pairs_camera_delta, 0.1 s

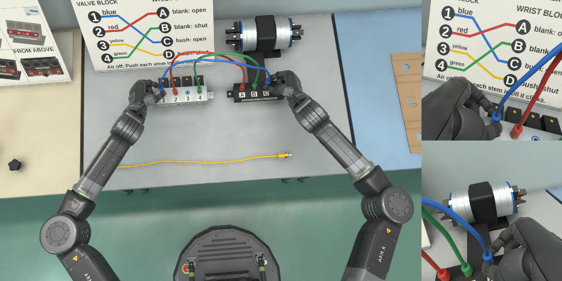R 186 -183 1081, -63 -9 77, 40 -89 22, 2, tips 14 36 124, 15 61 125, 7 45 63, -10 43 56, -22 42 51. L -160 -160 1073, 57 -19 80, 54 82 -19, 2, tips 15 -35 124, 16 -60 125, 7 -45 63, -10 -43 56, -22 -42 51. Base. Camera 1949, 0 -22 -98

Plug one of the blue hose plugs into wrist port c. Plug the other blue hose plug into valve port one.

R: position x=+0 y=+0 z=+1 rotation rx=-0.3 ry=+0.5 rz=-0.1 grip=-2 thumb thumb_x=+2 thumb_y=+14 thumb_z=-5 index index_x=+2 index_y=-14 index_z=-5 middle middle_x=+0 middle_y=+0 middle_z=+0 ring ring_x=+0 ring_y=-1 ring_z=+0 little little_x=+1 little_y=-1 little_z=+1 | L: position x=+0 y=+0 z=+1 rotation rx=-0.3 ry=-0.3 rz=+0.1 grip=-2 thumb thumb_x=+1 thumb_y=-14 thumb_z=-5 index index_x=+2 index_y=+12 index_z=-5 middle middle_x=+0 middle_y=+1 middle_z=+1 ring ring_x=+0 ring_y=+1 ring_z=+0 little little_x=+0 little_y=+0 little_z=+0 | base forward=+0 left=+0 turn_left=+0.0
